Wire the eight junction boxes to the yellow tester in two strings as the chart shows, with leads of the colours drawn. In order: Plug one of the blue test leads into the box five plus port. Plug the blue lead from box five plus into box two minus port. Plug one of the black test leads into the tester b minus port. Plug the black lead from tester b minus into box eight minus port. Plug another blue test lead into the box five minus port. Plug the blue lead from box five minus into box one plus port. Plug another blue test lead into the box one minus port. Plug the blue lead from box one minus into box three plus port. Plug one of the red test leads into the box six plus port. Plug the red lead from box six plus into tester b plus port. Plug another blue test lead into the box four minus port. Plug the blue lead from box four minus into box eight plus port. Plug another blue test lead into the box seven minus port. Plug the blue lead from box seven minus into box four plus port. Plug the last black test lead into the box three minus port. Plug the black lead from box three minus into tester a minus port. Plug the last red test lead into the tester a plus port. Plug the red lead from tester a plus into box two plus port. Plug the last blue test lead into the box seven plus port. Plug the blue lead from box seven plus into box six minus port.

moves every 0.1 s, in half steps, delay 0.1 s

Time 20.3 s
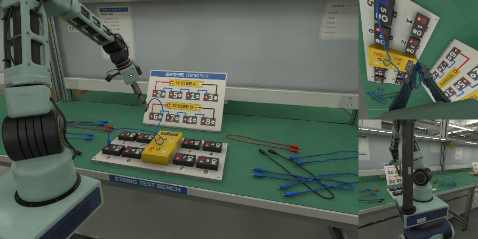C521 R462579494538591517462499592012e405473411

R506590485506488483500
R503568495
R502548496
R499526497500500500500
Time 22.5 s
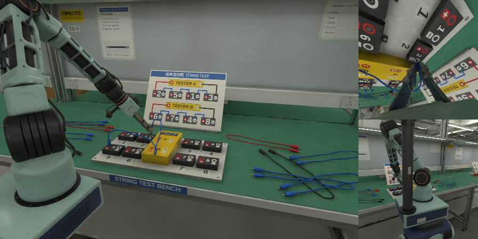C521 R464603491551581528452500588012e391483423

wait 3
R500518500
R500528500
R499536497
R495540497
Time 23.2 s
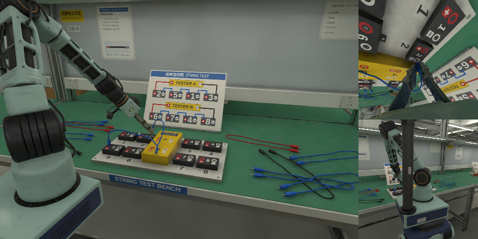C521 R465605492552581529452499588013e390485425

R491534495
hold
R493520492
hold
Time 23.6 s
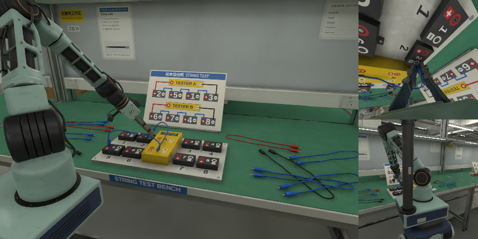C521 R465607492552580530452499588012e389487427

R493518492
R493508492
R493498492
R496496494
hold
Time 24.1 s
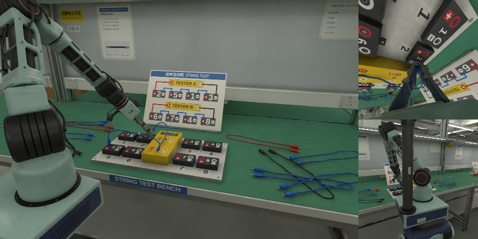C521 R464607491551581528452500588012e390485425

hold
hold
R500506500
R500514500
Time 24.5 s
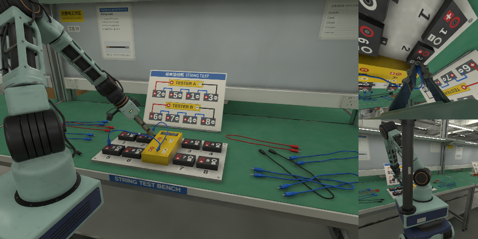C521 R465606491550582528452500588012e391485425

R500518500
R500526500
hold
R496520498
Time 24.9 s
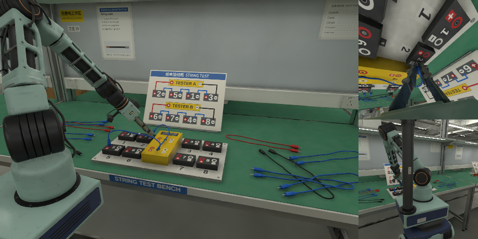C521 R465608492551581528452499588013e390486427

hold
hold
R496508498
R496502498
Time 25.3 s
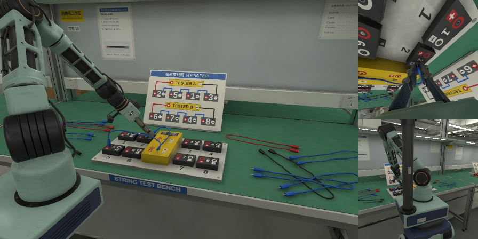C521 R465609492551581528452500588012e389487427

R496500498
hold
hold
R500470500
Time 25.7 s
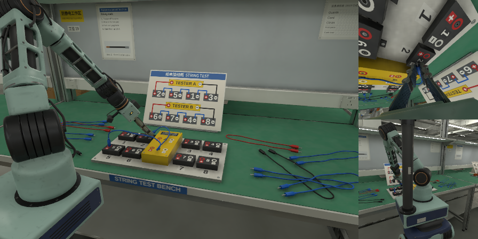C521 R465609491550582528452500588012e390486427

R495444506499504502500
R473440536496518512500
R449458568493534519500
R431476591489546526500
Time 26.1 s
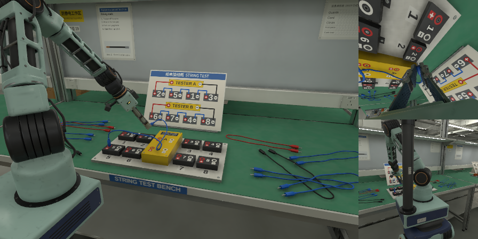C521 R461598496548585522460499592012e394481422

R420490599491550531500
R420500599496550534500
R419506602501552534500
R425526594503550533500
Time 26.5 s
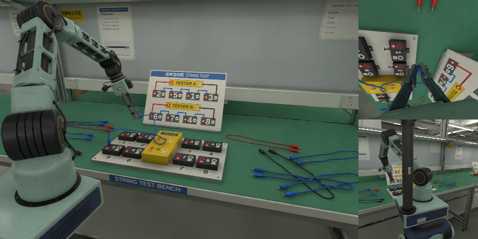C521 R443596517532595501497500600012e398492436

R435550583506548532500
R462572552506534523500
R484580523505516512500
R496568507504506505500
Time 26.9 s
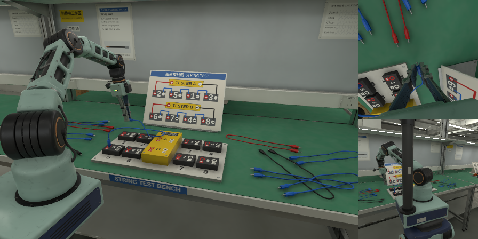C521 R432607531512599496527501596012e405511451

R499546502
R502524501
R502510501
hold
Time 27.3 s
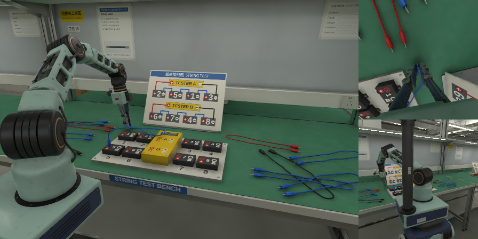C521 R432616532511599497528500596012e405515454

hold
hold
R500500500500500500516
hold
hold
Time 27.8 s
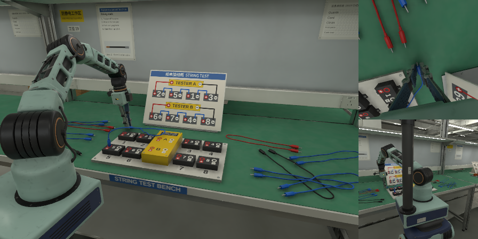C521 R432616532511599497528500596015e405515454

hold
hold
hold
R501474498501500503500
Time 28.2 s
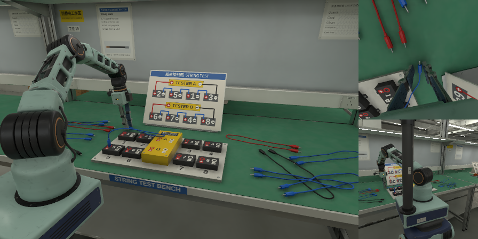C521 R432616532511599497528500596028e405515454

R504448497502500510500
R511444497509500531500
R516456495515500550500
R526462493516500560500
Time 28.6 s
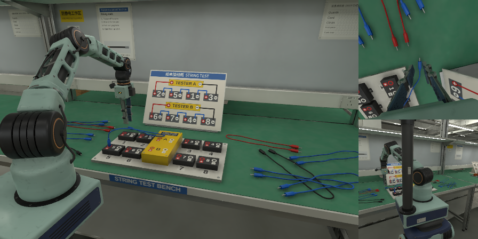C521 R433607531495600501528500596028e411509451

R529468492518500561500
R535480489517500563500
R540486487517500563500
R545494487517500563500
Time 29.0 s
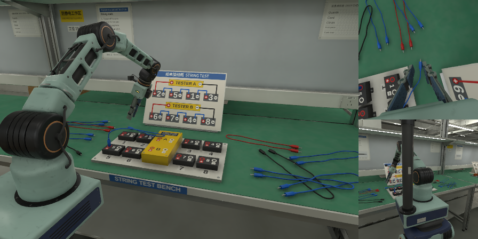C521 R440600529453587513528500596028e435505446

R547498488518500561500
R548510486516500548500
R542520488510500532500
R516526495505500516500
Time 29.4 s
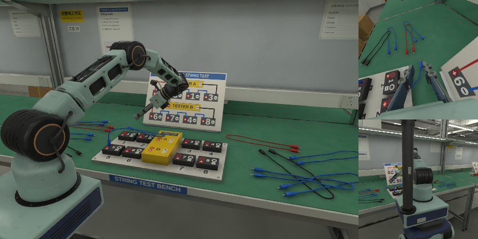C521 R450601527424561522528500596028e459518444

R495528502
R489518503
R495508502
hold
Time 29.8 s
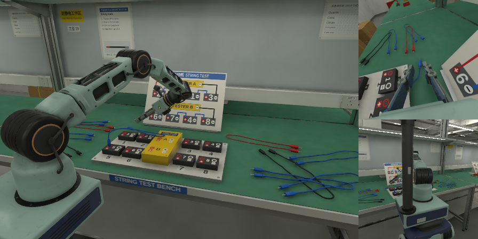C521 R450605527421557523528500596028e463524444

hold
hold
R487508503500508500500
R475514505500516500500
R468518506500522500500
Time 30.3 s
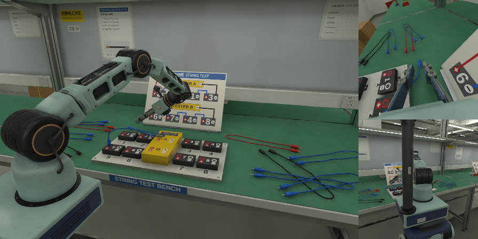C521 R449606527422557525530500595028e462523444

R468522506500526500500
R470524505500526500500
R474526507500522500500
R481528506
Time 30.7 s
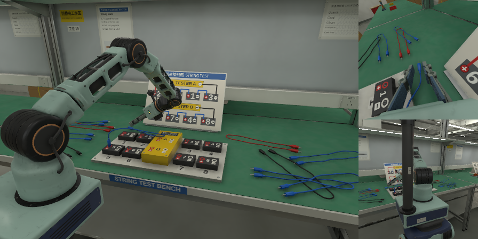C521 R442611528428557539547500588028e460514442

R486528506
R490526506
R493520505
R496510503
